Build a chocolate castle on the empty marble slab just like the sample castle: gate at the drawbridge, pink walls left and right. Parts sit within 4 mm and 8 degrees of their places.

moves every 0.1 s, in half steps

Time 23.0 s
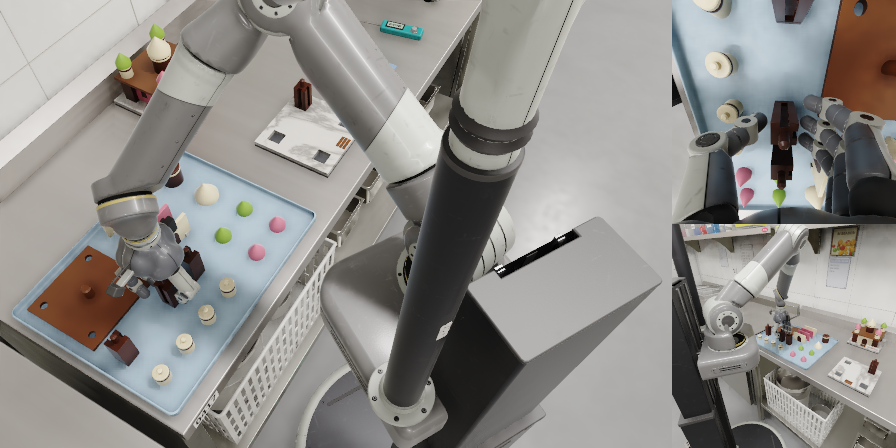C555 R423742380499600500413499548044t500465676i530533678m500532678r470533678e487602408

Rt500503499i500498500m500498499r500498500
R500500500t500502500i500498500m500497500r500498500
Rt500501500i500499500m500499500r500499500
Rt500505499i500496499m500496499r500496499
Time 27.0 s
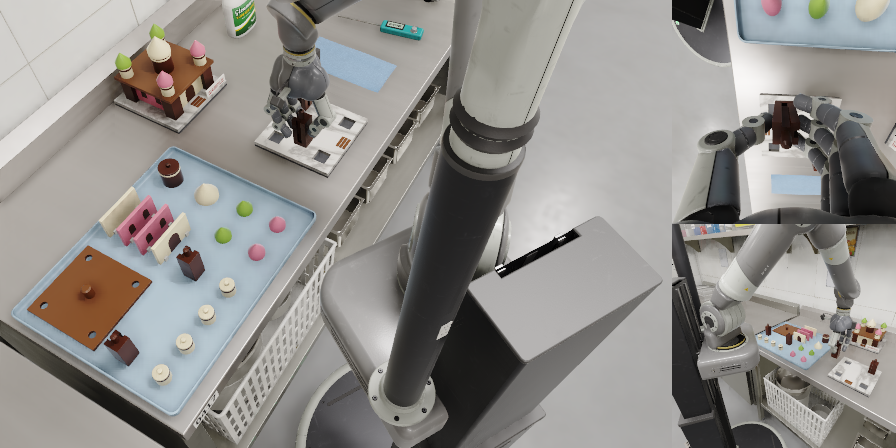C555 R487719467500600500412500548027t500475676i530521678m500525679r470521678e551589422

R560526582e528532532
R559526581
R559528581
R558530579
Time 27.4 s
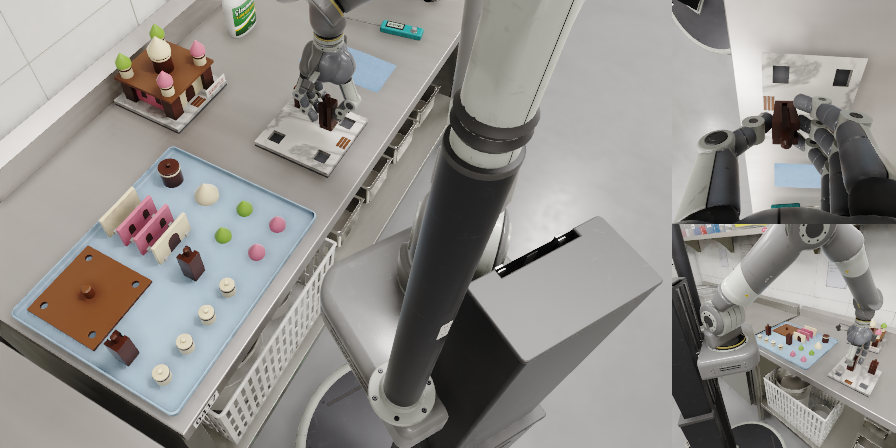C555 R499725483500600500412500548027t500475676i530521678m500525679r470521678e557597429

R554532575
R548534567
R534528547
R518520526
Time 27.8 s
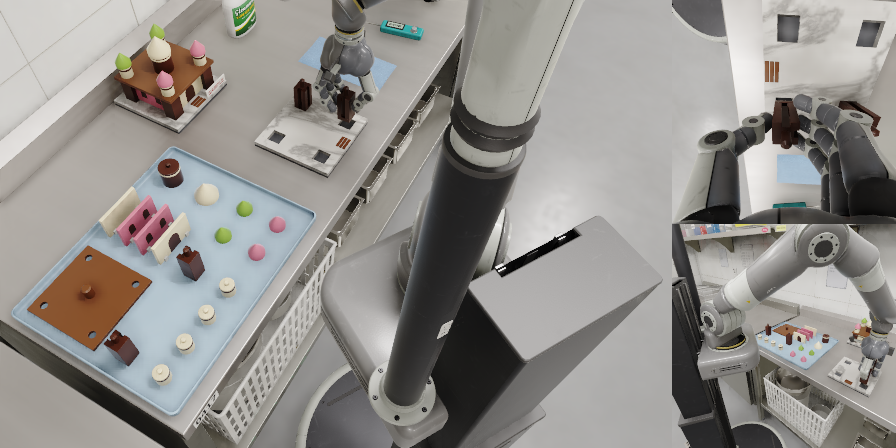C555 R510732498500600499412500548027t500475676i530521678m500525679r470521678e560605435

R507510509
hold
hold
hold
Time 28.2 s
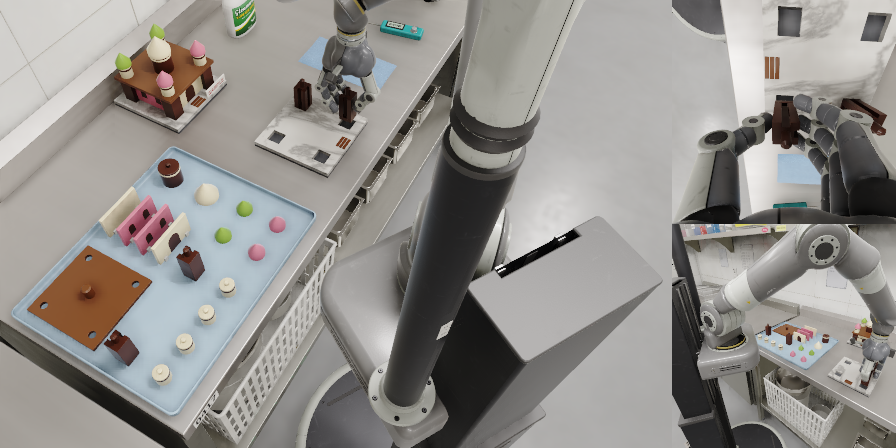C555 R510733498500600500412500548027t500475676i530521678m500525679r470521678e561606436

hold
R497508500500502500500e504508505
R497516500
R499520498500502500500
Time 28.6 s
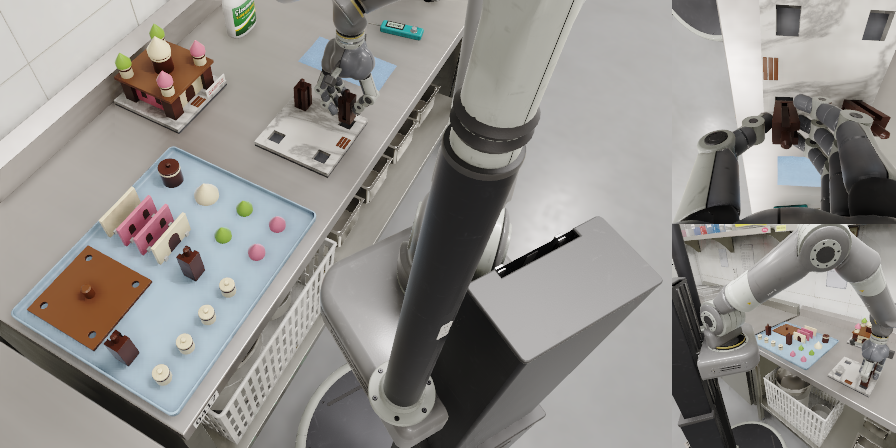C555 R510735498500600500413500549027t500475676i530521678m500525679r470521678e561608437

R499520498
R499518498
R500514500
R500514500
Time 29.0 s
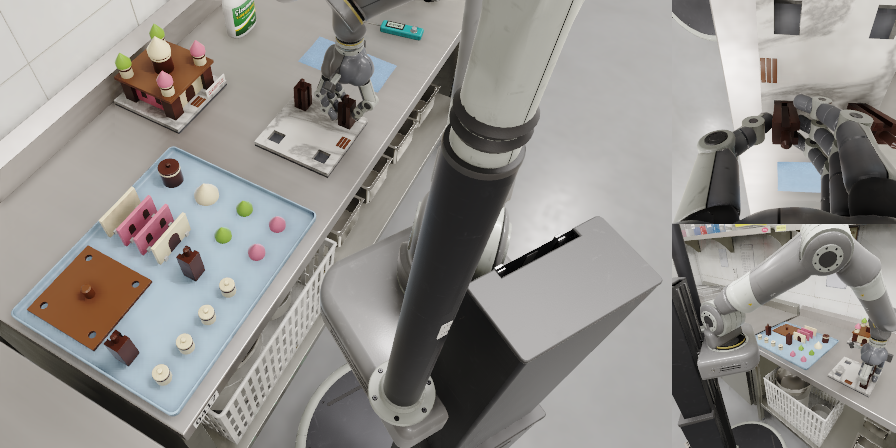C555 R510740498500600500413500550027t500475676i530521678m500525679r470521678e560610438

R500512500
R500508500
hold
Rt500504499m500493498
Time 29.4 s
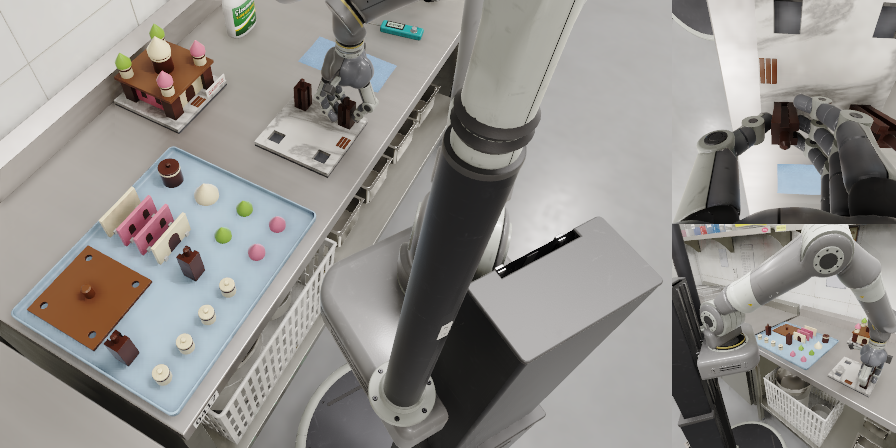C555 R510741498500600500413500550027t500474676i530521678m500524678r470521678e560611439

Rt500505499
Rt500504499m500495499
Rt500501500m500498500
Rt500499500i500501500m500501500r500501500
Rt500498500i500503500m500502500r500503500
Rt500497500i500504500m500504500r500504500
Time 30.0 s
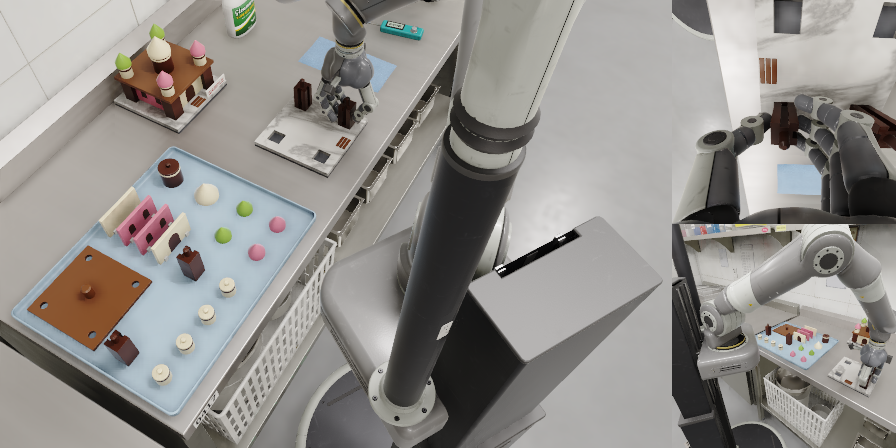C555 R510741498500600500413500550030t500472676i530522678m500526679r470522678e560611439

Rt500496500i500505500m500505500r500505500
Rt500495499i500506500r500506500
Rt500497499
Rm500500499r500503500
